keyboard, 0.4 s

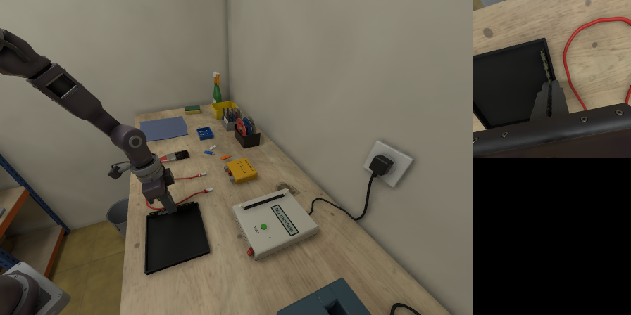R -200 469 373, 14 99 5, -34 0 94, 4. Camera 501, 0 60 80, 100 0 0

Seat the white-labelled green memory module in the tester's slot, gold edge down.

> r11 s1 x3
